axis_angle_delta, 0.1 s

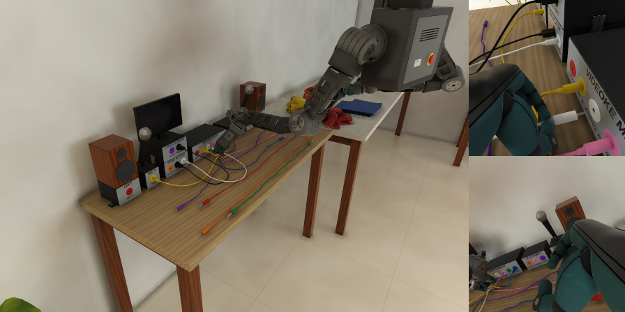R 345 -98 248, 8 89 -44, 99 -2 15, 9, tips 18 30 106, 18 64 108, 7 43 75, -10 40 66. L 571 460 31, 47 7 -88, 35 -93 10, 0, tips 17 -34 107, 19 -50 108, 7 -44 65, -10 -42 58. Base. Camera -558 1273 726, 69 -56 -46, -64 -77 -1

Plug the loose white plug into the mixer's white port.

right position: 0.0 0.0 0.0; gripper: 0.9; thumb: 0.0 0.0 0.0; index: -0.1 0.0 0.0; middle: 0.0 0.0 0.0; ring: 0.0 0.0 0.0
left position: 0.8 0.3 0.0; rotation: -0.24 0.55 -0.80 0.9; gripper: 0.0; thumb: 0.0 -0.4 -0.2; index: 0.1 0.5 -0.3; middle: 0.0 0.0 0.1; ring: 0.0 0.0 0.1
base: 0.0 0.0 0.0
